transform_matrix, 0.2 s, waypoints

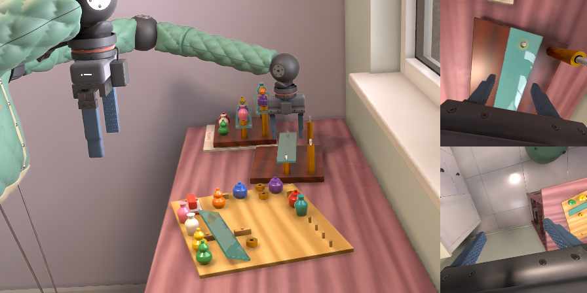R 524 -525 1180, 0 0 -100, 0 100 0, 110. L 842 475 849, 0 0 -100, 100 -6 0, 68. Base. Camera 755 -1461 1463, -6 95 -31, 100 4 -7
right matrix: -1.000 0.000 -0.003 0.524 0.000 1.000 0.001 -0.525 0.003 0.001 -1.000 1.180; gripper: 0.110
left matrix: 0.056 0.998 0.001 0.842 0.998 -0.056 0.002 0.475 0.002 0.001 -1.000 0.849; gripper: 0.068
base: 0.000 0.000 0.000

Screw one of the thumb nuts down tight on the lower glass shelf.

right matrix: -1.000 0.000 -0.002 0.523 0.000 1.000 0.001 -0.525 0.002 0.001 -1.000 1.180
left matrix: -0.055 0.998 0.003 0.840 0.999 0.055 -0.001 0.464 -0.001 0.003 -1.000 0.884; gripper: 0.063
